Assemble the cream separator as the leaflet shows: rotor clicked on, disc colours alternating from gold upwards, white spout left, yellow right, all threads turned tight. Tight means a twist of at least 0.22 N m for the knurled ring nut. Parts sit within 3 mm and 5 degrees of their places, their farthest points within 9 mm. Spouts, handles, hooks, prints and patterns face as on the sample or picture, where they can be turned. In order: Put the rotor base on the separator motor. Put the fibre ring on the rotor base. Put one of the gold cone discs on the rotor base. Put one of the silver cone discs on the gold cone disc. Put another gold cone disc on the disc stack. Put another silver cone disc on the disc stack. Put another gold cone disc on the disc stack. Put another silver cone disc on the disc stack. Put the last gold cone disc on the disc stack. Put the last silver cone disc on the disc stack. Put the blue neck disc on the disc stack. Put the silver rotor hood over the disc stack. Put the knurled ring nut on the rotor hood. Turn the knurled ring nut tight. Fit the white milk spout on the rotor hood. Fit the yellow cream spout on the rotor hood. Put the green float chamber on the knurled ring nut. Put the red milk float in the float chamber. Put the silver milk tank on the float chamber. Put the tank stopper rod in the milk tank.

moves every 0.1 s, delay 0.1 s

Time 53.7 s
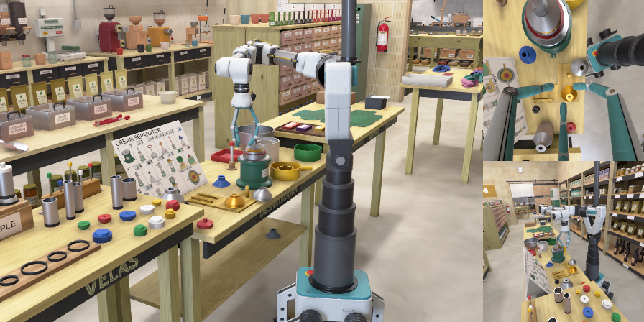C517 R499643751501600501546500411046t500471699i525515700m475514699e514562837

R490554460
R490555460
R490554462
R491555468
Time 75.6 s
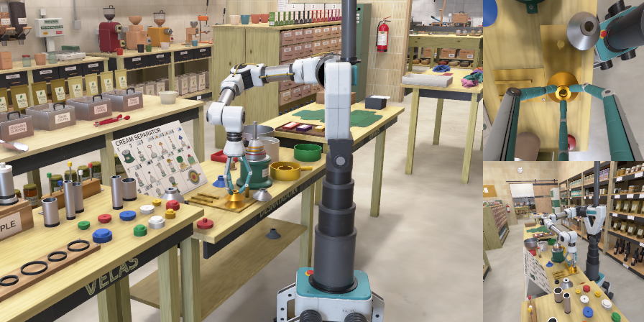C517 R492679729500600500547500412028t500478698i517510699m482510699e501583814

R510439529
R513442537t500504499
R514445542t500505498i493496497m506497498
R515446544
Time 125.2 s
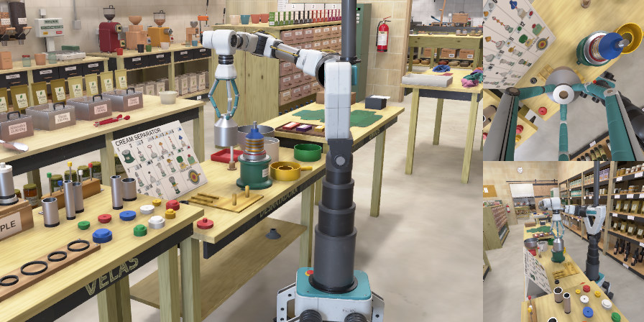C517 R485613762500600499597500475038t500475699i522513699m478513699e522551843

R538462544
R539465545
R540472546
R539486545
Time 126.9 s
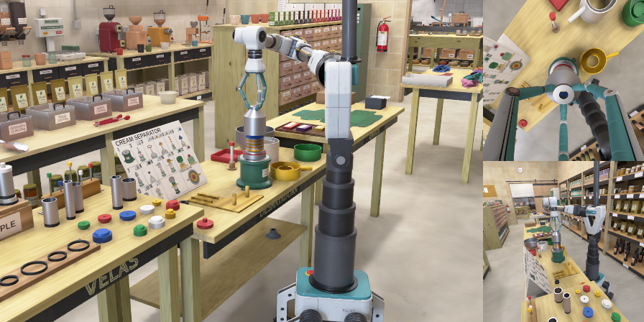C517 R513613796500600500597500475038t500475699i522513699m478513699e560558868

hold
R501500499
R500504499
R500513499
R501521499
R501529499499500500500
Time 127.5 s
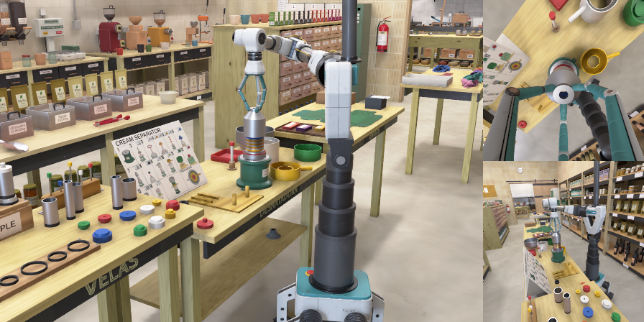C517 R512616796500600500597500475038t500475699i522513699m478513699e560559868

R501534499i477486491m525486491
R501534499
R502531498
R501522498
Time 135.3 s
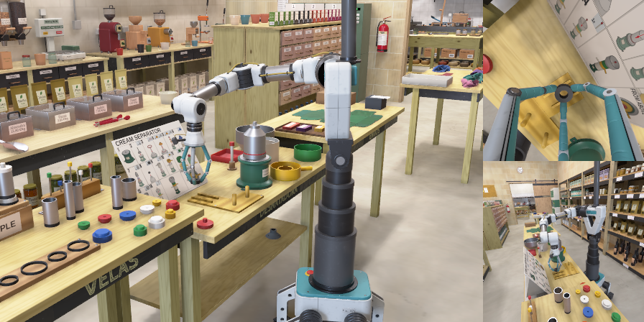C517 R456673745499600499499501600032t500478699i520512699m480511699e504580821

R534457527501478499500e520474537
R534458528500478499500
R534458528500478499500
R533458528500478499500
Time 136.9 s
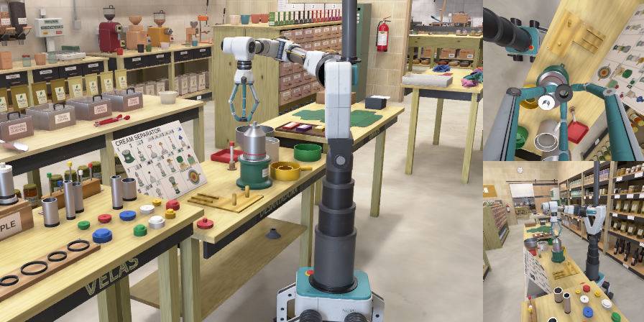C517 R503622787499600500413499549032t500478699i520511699m481511699e547559863

R525504520501481499500
R515508511501485499500
R506507503500490499500
R502504500
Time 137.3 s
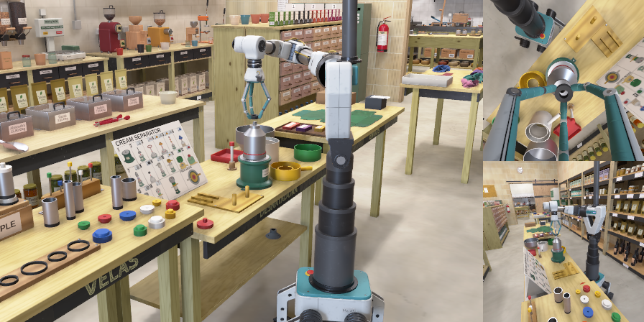C517 R512623796500600500403500525032t500478699i520511699m481511699e560563869

hold
hold
hold
hold
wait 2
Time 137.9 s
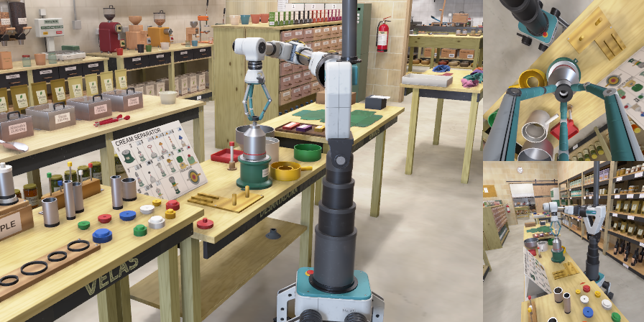C517 R513624796500600500403501523032t500478699i520511699m481511699e561563869

Ri487493496m512493496
R500499498
hold
hold
hold
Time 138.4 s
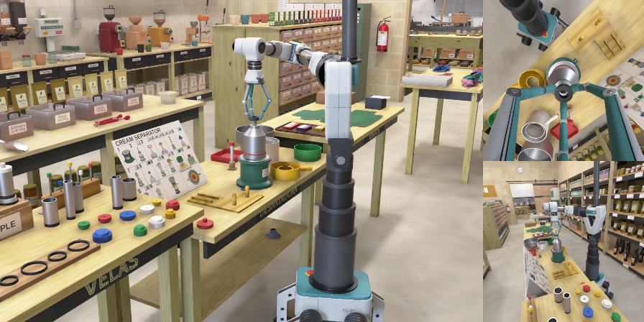C517 R512624796500600500403501523032t500478699i520512699m481511699e560563869

R502500498
R503501498
R503506498
R503509499
R502510499
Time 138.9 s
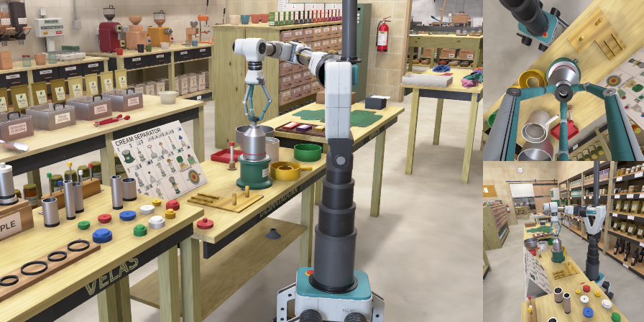C517 R513625796500600500403501523032t500478699i520512699m481511699e560563869

R501507499
R501504498
hold
hold
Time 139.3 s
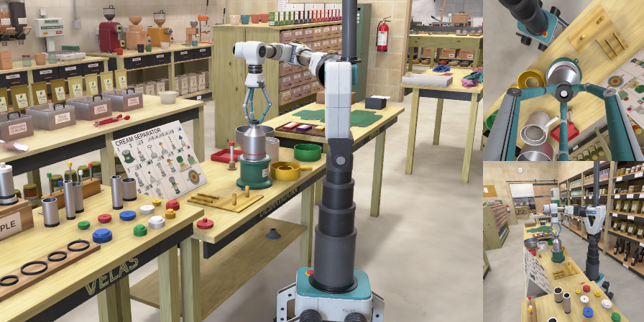C517 R513628796500600500403501523032t500478699i520513699m480512699e561564869

R502500498501522500500
R502500498501545500500
R501500498500562500500e505498502
R501500498500567500500
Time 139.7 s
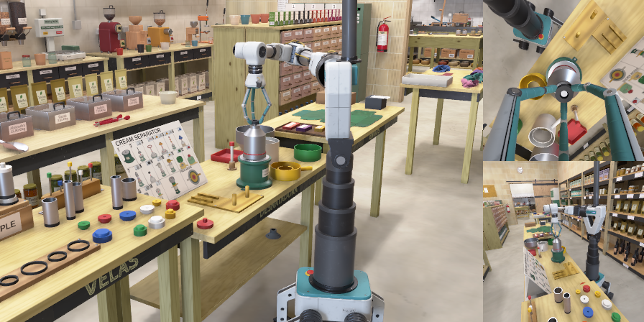C517 R513628796500600500410500543032t500479699i520512699m481512699e561565869

R501499498500568500500
R501500498500568500500
R501500499500568500500
R502500499500568500500
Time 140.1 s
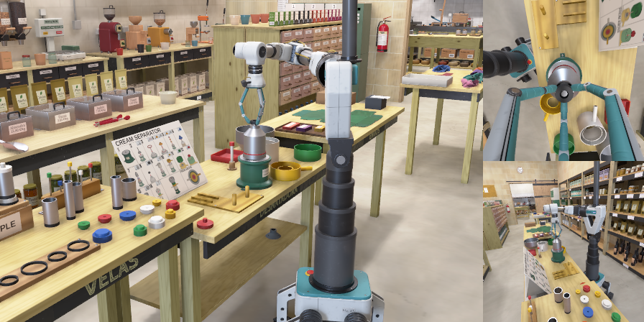C517 R513629796500600500477500597032t500479699i521512699m481512699e561564869

R502500499501568500500
R501499499501567500500t500508498i486494496m512492496
R501499499500567500500
R501500499500568500500i484494496m511492497
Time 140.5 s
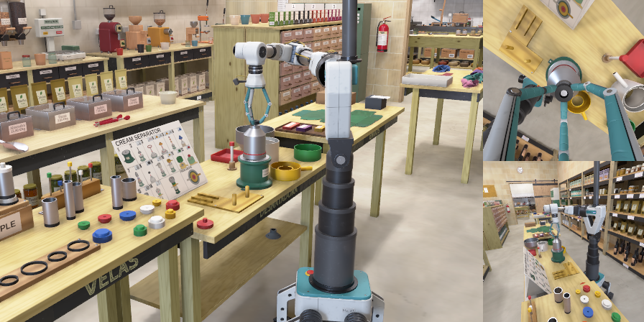C517 R513629796500600500555500584032t500478699i521511699m482512699e561564869

R502500499500568500500
R502500499500568500500
R502500498500568500500t500510497i486495496m512494496
R502500499500568500500
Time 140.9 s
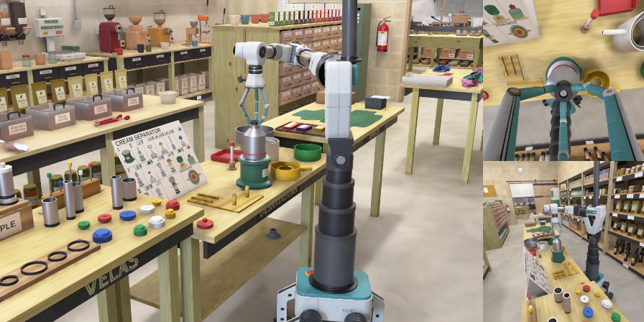C517 R513629796500600500598500518032t500477699i520511699m481510699e561565869

R502499499500567499500
R502499499500567499500
R502499498500568500500
R502500498500568500500
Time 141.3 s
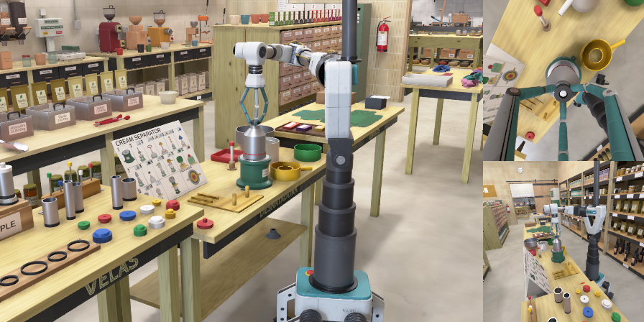C517 R513629796500600500587500450032t500477699i519512699m480510699e561565869

R502500498500568500500i488494496m514494496
R502499498500567499500
R502499498500567499500
R502499498500564500500
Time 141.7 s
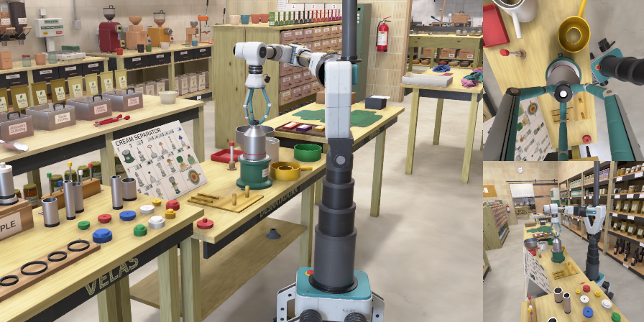C517 R513629796500600500513500401032t500477699i519512699m480511699e561566869

R502499498500546500500
Ri489493497
R502499498
hold
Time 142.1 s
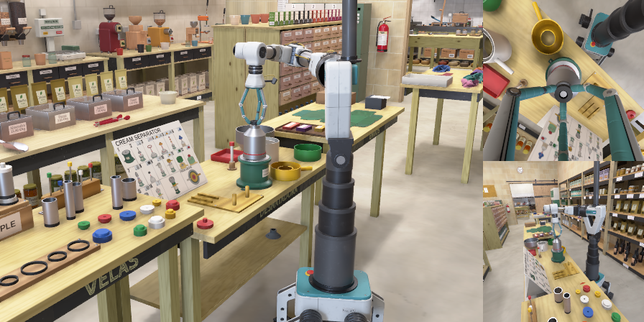C517 R513629796500600500465500406032t500478699i519512699m480511699e561566869

hold
Rt500507499i491494497m511495497
R502499498500499500500t500502499i497498499m504498499
R502499498500498500500t500499500i501500500m499500500
R502499498500494500500t500499500i501501500m499501500
R502499498500476500500t500498500i502501500m499501500
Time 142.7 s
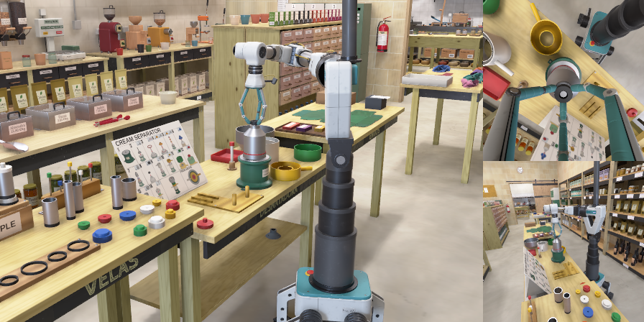C517 R513629796500600500465500406035t500476699i520512699m478511699e561566869

R501499498500457500500t500498500i502501500m499501500
R501499498500442500500t500498500i502501500m499501500
R501499499500437500500t500499500
R501499499500435500500e505499501
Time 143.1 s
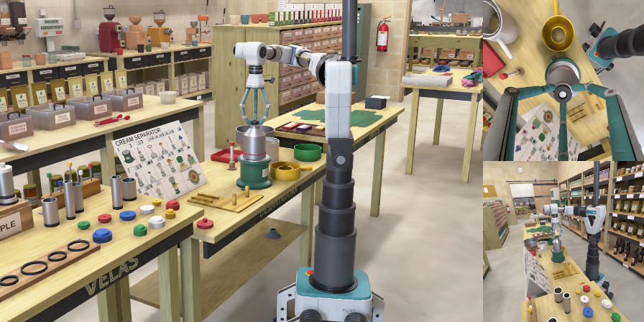C517 R513629796500600500514500401040t500474699i522514699m477513699e560567869

R501499499500435500500i501500500
R501499498500435500500t500499500m499501500
R501499498500435501500i501500500
R500499499500435501500
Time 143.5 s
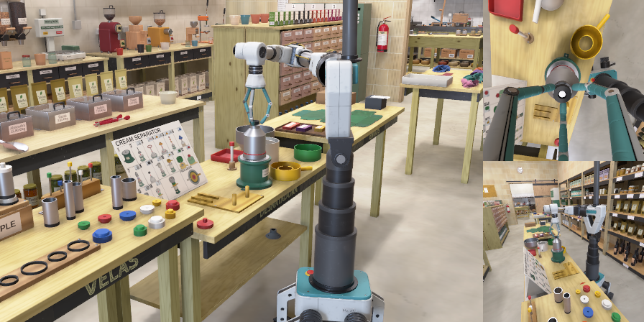C517 R513629796500600500573499432041t500473699i523514699m476513699e561567869

R501499499500435501500
R501499499501435500500
R501499499501436500500i501500500e503500501
R500499498500435500500t500499500
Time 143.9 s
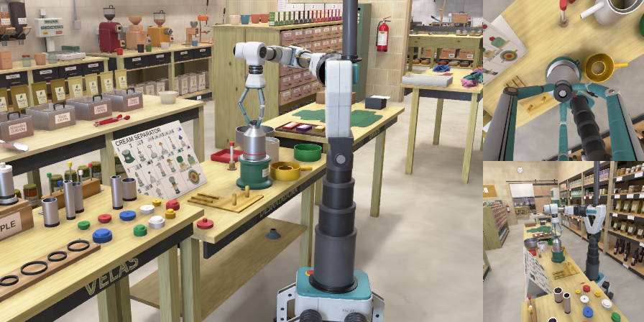C517 R513629796500600500600500503042t500473699i523514699m475514699e560568869

R500498498500435500500
R501498499500435500500
R501499499500435500500
R501499499500435500500e506500502
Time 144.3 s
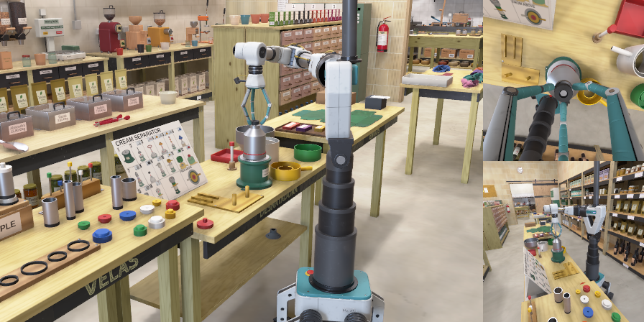C517 R513629796500600500569500572043t500472699i524514699m475514699e560568869

R501499499500435500500
R501498498500436500500
R501499498500436500500
R501499498500435500500
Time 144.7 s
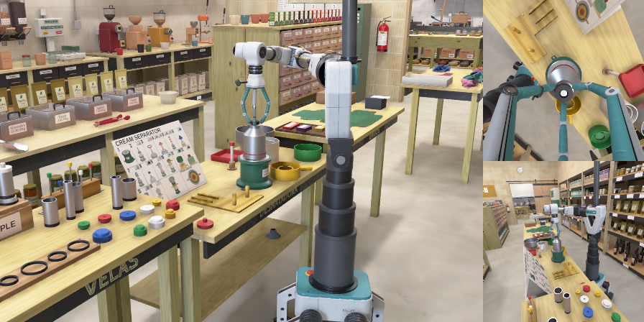C517 R513629796500600500499500600043t500472699i524514699m475514699e560569869

R501499499500435500500e506501502
R501499499500435500500
R501499499500435500500
R501499499500435500500
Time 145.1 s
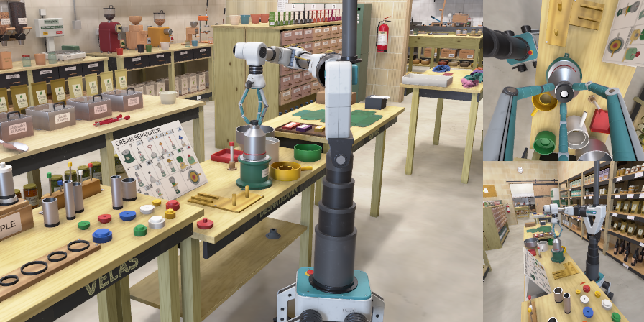C517 R513629796500600500429500571043t500472699i524514699m475514699e560569869

R501499499500439500500
R501499499500457500500e506499502
R501499498500477500500
hold
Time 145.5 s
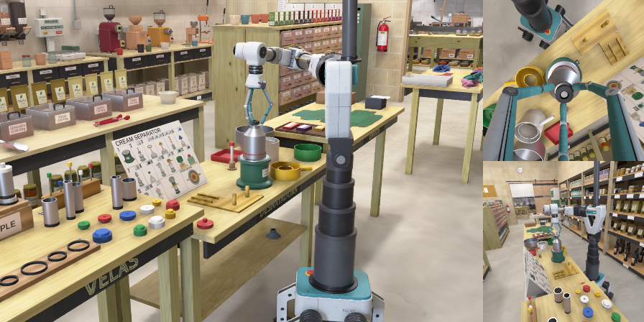C517 R513629796500600500400500508043t500472699i524514699m475514699e560570869

hold
hold
R500499499500501500500t500501500i498499500m502499500
R500499499500502500500t500503500i496498500m504498500
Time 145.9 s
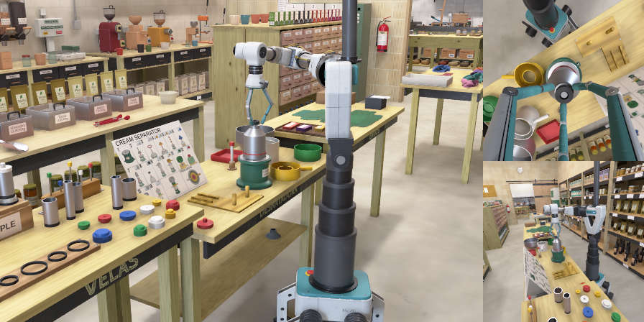C517 R513629796500600500400500501043t500472699i524514699m476514699e560569869

Rm504498500
R501499499500502500500t500503501i497498501m504498500
Rt500503501i501501500m500501500
R502499498500505500500t500504501
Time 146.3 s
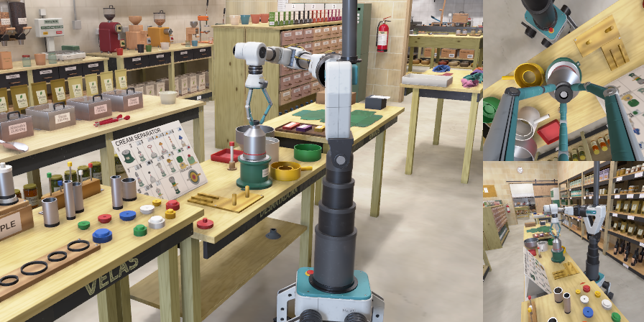C517 R513629796500600500400500503037t500475699i522512700m478512700e560569869

R501499498500523500500t500502499i496498499m504498499
R501499498501543500500t500505498i490494498m510494498
R501499499501557500500t500507497i486492496m514491496
R501499499500563500500t500505498i489496497m509493497
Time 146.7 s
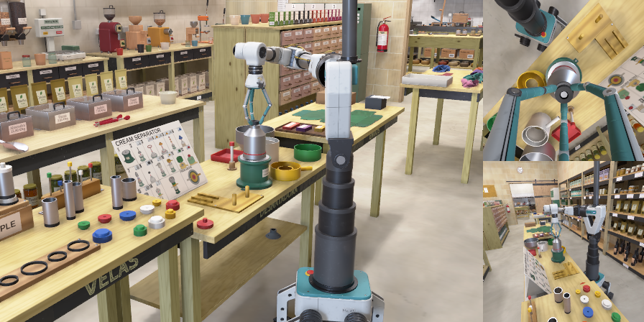C517 R513629796500600500409500542033t500478699i521510699m480513700e560570869

R502499499500564500500t500505498m509493497e508498503
R502498499500565500500t500506499i488496497m509492497
R502498499500565500500t500507498i486495496m510491496
R502499499500565500500t500508498i484495496m511490496
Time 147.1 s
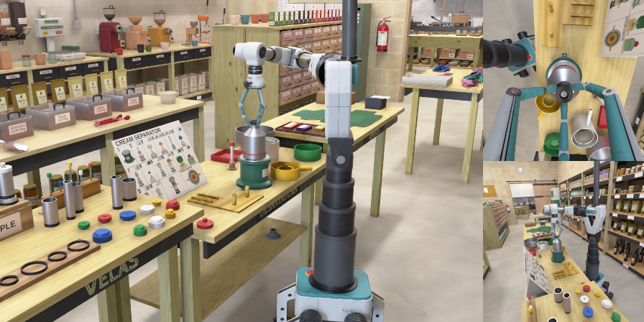C517 R513629796500600500455500589032t500478699i521510699m481513699e560569869

R502499499500565500500
R502499498500564500500t500509498e504498501
R502498498500564500500
R502498498500565500500
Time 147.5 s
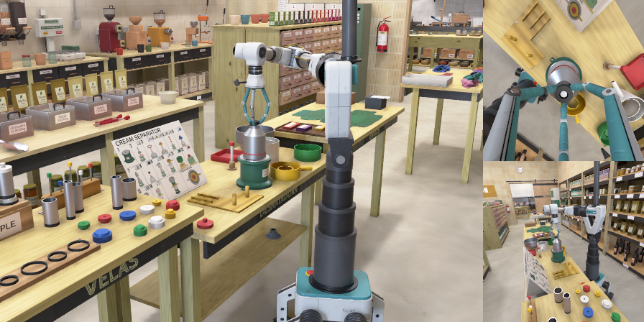C517 R513629796500600500539500592032t500478699i521510699m481512699e560569869

R502498499500565500500
R502499498500565500500e504499501
R502499498500565500500
R502498498500565500500
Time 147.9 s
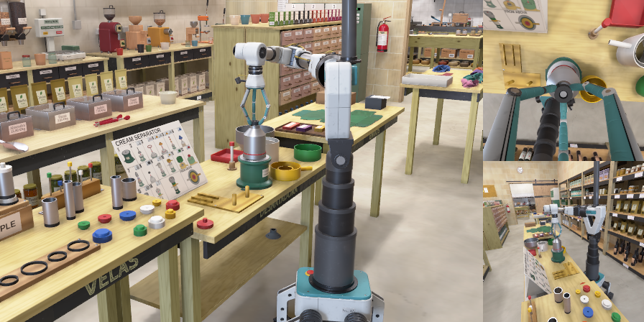C517 R513629796500600500589500547032t500478699i520510699m481511699e560569869

R502498498500564499500
R502499498500564499500e505497502
R502499498500564500500
R502498498500565500500
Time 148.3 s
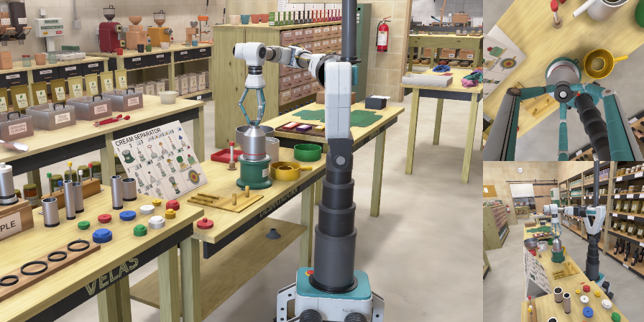C517 R513629796500600500593500463032t500477699i520509699m480511699e560567869

R502498498500565500500
R502498498500565500500
R502498498500565500500
R501499498500565500500e504499501
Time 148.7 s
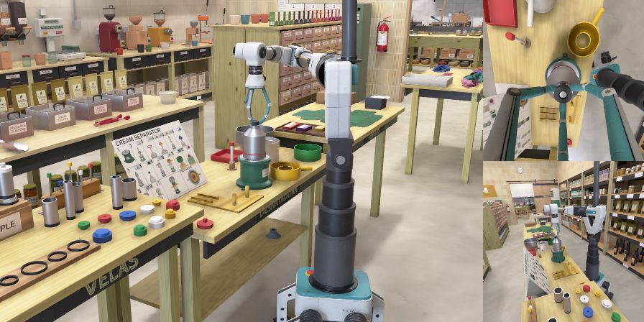C517 R513629796500600500540500408032t500477699i519510699m479510700e560568869

R501499498500565500500i488496496m513491495
R501498498500561500500
R501498498500543500500
hold
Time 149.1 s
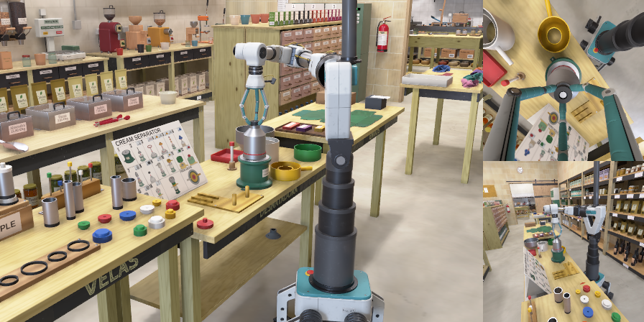C517 R513629796500600500476500403032t500478699i519510699m479510699e560567869

Ri488494496m514492495
R501498499500502500500
hold
hold
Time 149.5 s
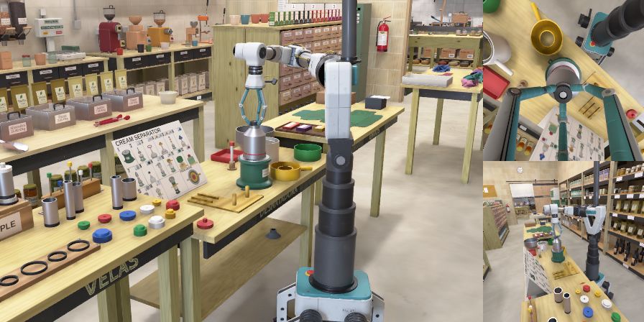C517 R513629796500600500465500406032t500478699i519510699m479511699e560567869

R501498498500499500500t500507498i491495497m510493497
Rt500502499i497498499m504498499
R501498498500498500500t500499500i501500500m499500500
R501499499500495500500t500499500i501501500m499501500
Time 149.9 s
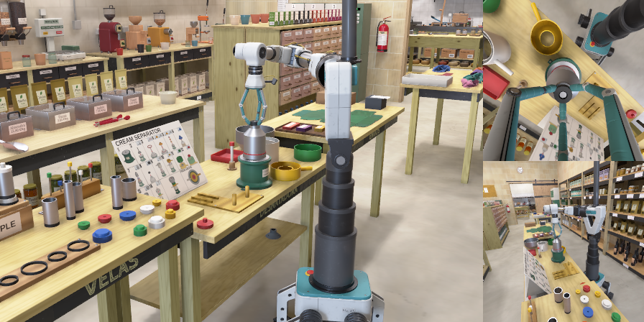C517 R513629796500600500465500406033t500477699i520510699m478511700e560567869

R501499499500477500500t500499500i501501500m499501500e505498501
R501499499500457500500t500498500i502501500m498501500
R501498498500442500500t500497500i503501500m497502500
R501498498500437500500
